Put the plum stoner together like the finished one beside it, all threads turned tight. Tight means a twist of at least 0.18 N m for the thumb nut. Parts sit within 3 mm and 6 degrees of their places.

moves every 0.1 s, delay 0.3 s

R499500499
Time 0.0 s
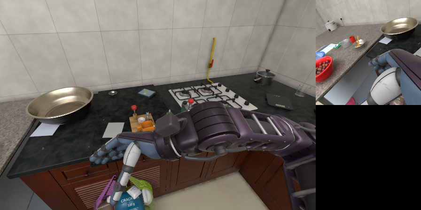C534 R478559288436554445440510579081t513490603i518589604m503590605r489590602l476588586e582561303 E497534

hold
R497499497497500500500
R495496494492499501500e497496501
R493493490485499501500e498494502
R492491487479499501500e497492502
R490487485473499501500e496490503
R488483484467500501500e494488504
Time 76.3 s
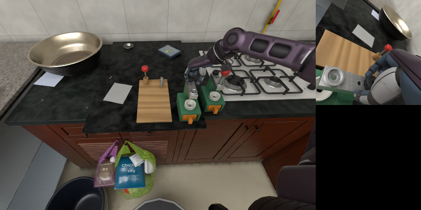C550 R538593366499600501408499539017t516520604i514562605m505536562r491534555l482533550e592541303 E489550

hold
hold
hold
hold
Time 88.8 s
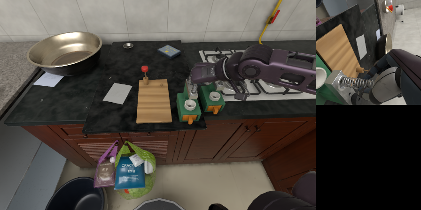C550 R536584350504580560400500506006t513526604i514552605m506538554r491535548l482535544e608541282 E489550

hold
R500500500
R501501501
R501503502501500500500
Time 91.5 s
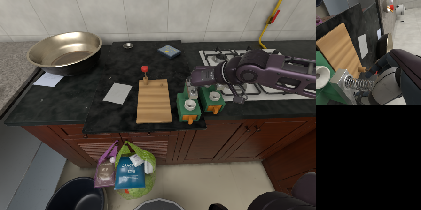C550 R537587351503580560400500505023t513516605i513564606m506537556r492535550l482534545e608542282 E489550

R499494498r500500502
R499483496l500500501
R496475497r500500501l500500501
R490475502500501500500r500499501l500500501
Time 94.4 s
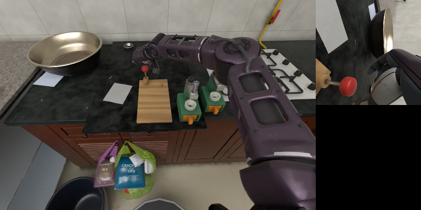C550 R485599400512579560402500519033t513508605i513570605m505537562r492534555l482533550e546546323 E489550

R500513502
R500507501
hold
hold
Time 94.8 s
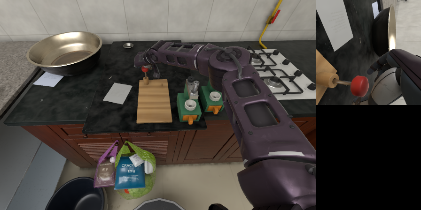C550 R485605402512579560402500519033t513508605i513570605m505537562r492534555l482533550e544552323 E489550

hold
hold
hold
R499499498
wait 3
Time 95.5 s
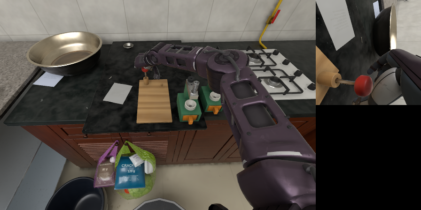C550 R485606402512579560402500519033t513508605i513570605m505537562r492534555l482533550e544552323 E489550

Rt500504500i500495500
hold
Rt500504500i500495500
Rt500504500i500495500
Rt500504500i500495500
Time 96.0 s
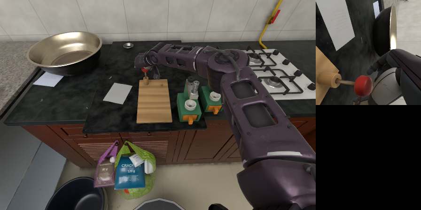C550 R485606402512579561402500519028t513511605i513566605m505537562r492534555l482533550e544552323 E489550

Rt500504500i500495500
Rt500505500i500495500
Rt500505500i500495500
Rt500501500i500499500
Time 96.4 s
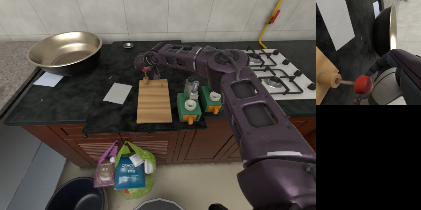C550 R485606402512579561402500519021t513515605i513561605m505537562r492534555l482533550e544552323 E489550

Rt501507498i501492498
Rt501514496i502486496m500500497r500500497l500500498
Rt501518495i502482494l501500498
R499493498i502483495l501500498
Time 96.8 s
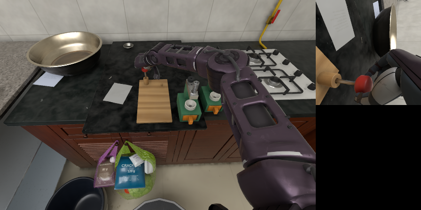C550 R485606402512579561402500519018t513517605i513559605m505537562r492534555l482533550e544552323 E489550

R499483498t501518496i502483495m501500497r500500498l501500498
R500473499r500500498e504484499
R500468499m500500497r500500498l500500498e503481499
R503466494500499500500e510478498
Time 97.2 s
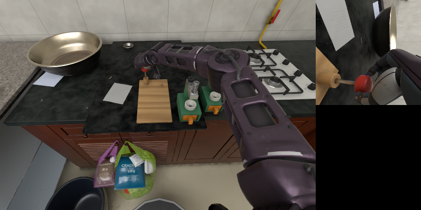C550 R485604402512579560402500519017t513518604i513558605m505537559r492534552l483533548e544552323 E489550

R508467485m500500498r500500498l500500498e522474495
R516467475500498500500e534470492
R524468467500498500500m500500498r500501498l500501498e543468487
R529469461500497500500e548470482
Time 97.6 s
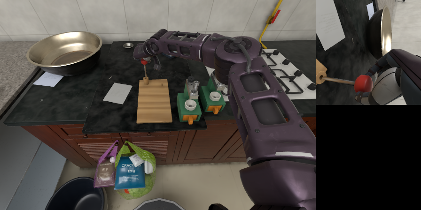C550 R487591400511579561402500518017t513518604i513558605m505537555r492534550l482533545e549542322 E489550

R531471459
R532472458499497500500
R533473459499497500500m500501499r500501499l500501499
R535474460500497500500
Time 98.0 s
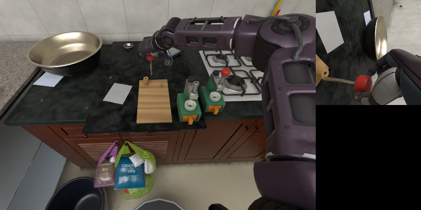C550 R497579386509578562401500515017t513518604i513558605m505537553r492535548l482534543e566530316 E489550

R536474461500497500500e544493468
R536474462e542496466
R537474463499497500500e540501465
R538475464499497499500
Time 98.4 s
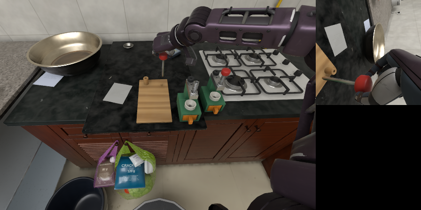C550 R509570373507578562401499512017t513518604i513558605m505538553r492535547l482535543e580527308 E489550

R540476466499497499500
R537480470499497500500
R533484476
R524492483500498500500
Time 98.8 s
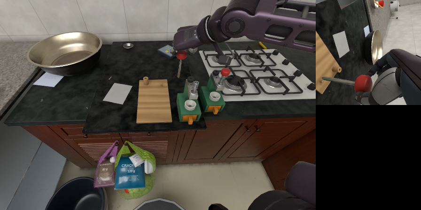C550 R526559357505578562400500508017t513518604i513558605m505538553r492536547l482535543e599528290 E489550

R514501491500499499500
R505506496
R501505499
hold
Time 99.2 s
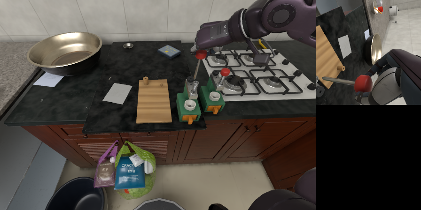C550 R536556350503578562400499505017t513518604i513558605m505538553r492536547l482535543e606534282 E489550

R499500500
hold
hold
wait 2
R499500500
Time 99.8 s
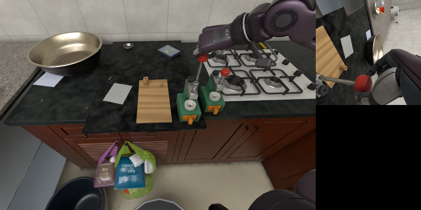C550 R536557350503579562400500505017t513518604i513558605m505538553r492535547l482535543e607534281 E489550

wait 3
R499503500
R499507501499500500500
R499513501
R499518500
R499522499
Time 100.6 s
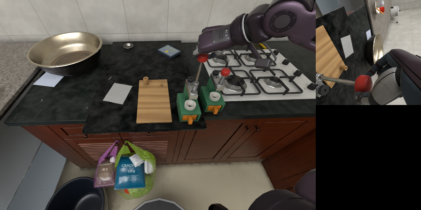C550 R537558351503579562400500505017t513518604i513558605m505538553r492536547l482535543e607535282 E489550

R499523499
R499521499
R499517499
R499509499
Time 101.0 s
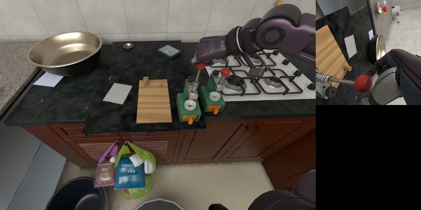C550 R537565351503579561400500505017t513518604i513558605m505538553r492536547l482535543e607537282 E489550

hold
R498500499
hold
hold
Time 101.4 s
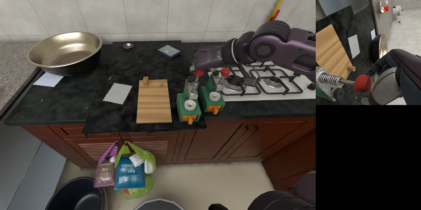C550 R537571351503579561400500505017t513518604i513558605m505538553r492536547l482535543e608539281 E489550

R499500500
R499502500
R499504499
R499506499e501499498
R499506499
R499505499
R499505499
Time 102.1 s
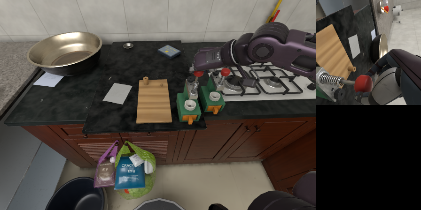C550 R536572351503579561400500505017t513518604i513558605m505538553r492536547l482535543e608539281 E489550

R499505499
R499505500
R499506500
R499506499
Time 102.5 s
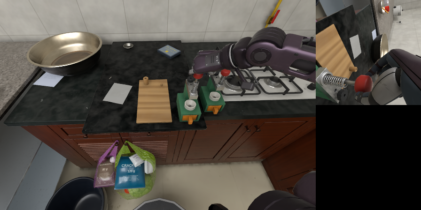C550 R536574351503579561400500505017t513518604i513558605m505538553r492535547l482535543e608539281 E489550

R499506499
R499505499
R499505499
R499505499
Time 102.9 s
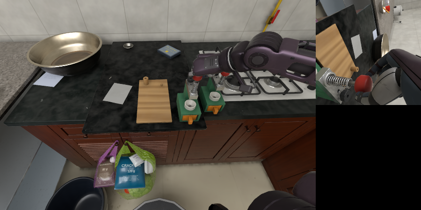C550 R536577351503579561400500505017t513518604i513558605m505538553r492535547l482535543e608540281 E489550

R499505499
R498504499
hold
hold
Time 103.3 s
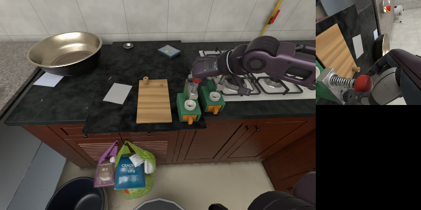C550 R537579351503579561400500505017t513518604i513558605m505538553r492536547l482535543e608541281 E489550

R499500500
hold
Rt500514497i501487497
Rt500505499i500495499
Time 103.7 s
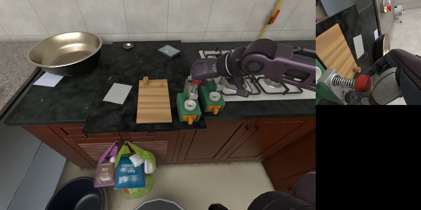C550 R536580351503579561400500505017t513518604i513558605m505538553r492536547l482535543e608541282 E489550

Rt500499500i500501500
Rt501497500i501503500
Rt501495500i501505500
Rt500483500i500517500m500499504r500500503l500499503
Ri500516500m500498506r500499503l500499502
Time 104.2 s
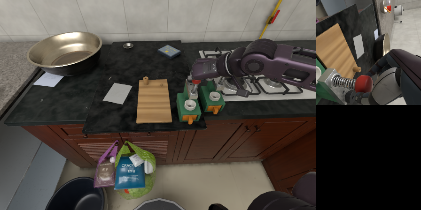C550 R536580351503579561400500505020t513517604i512560605m505538553r492536547l482535543e608541282 E489550

Rt500489500m500499507r500499506l500498505
Rt500497500m500500505l500500503
Rm500500504r500499504l500500503
R499498499m500500502l501499503
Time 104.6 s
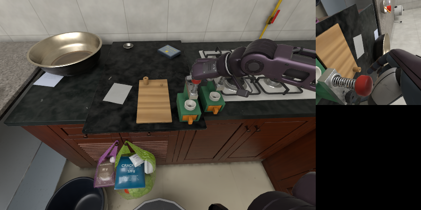C550 R536580351503579561400500505039t513504605i513574606m505537556r492535549l482534545e608541282 E489550

R499489497r500500502l501499502
R499480493
R499474486
R499474478
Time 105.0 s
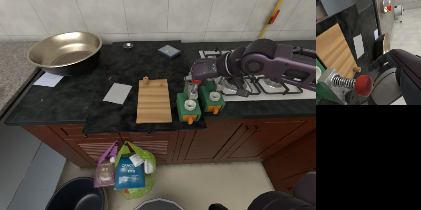C550 R536580351503579561400500505044t513500605i513578605m505536562r492534555l482533549e608541281 E489550

R500477465
R501481454
R502484449
R501486451
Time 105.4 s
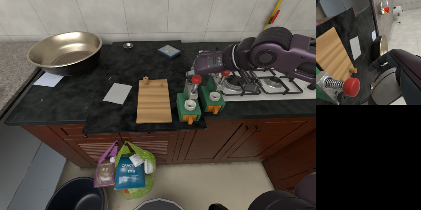C550 R536571346503579561400500505044t513501605i513578605m505536562r492534556l482533550e609540279 E489550

R500489461
R500492473
R500496487
hold
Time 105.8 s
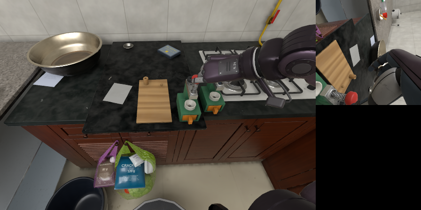C550 R537565328503579562400500505044t513501605i513578605m505536562r492534556l482533550e614545269 E489550

hold
R498500500
hold
hold
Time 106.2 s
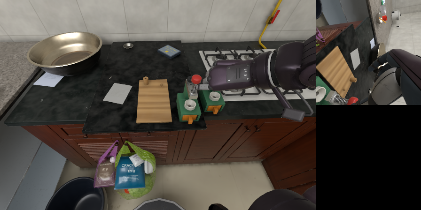C550 R538563321503579561400500505044t513501605i513578605m505536562r492534556l482533550e615547266 E489550

hold
hold
hold
hold
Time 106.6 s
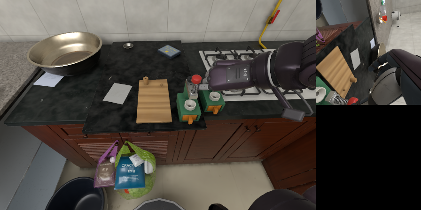C550 R538563321503579561400500505044t513501605i513578605m505536562r492534556l482533550e615547266 E489550

hold
hold
hold
hold
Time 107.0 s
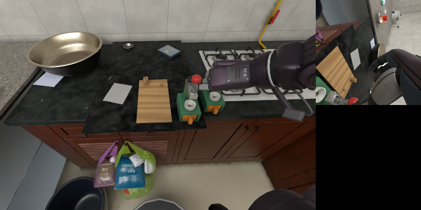C550 R538563321503579561400500505044t513501605i513578605m505536562r492534556l482533550e615547266 E489550

done
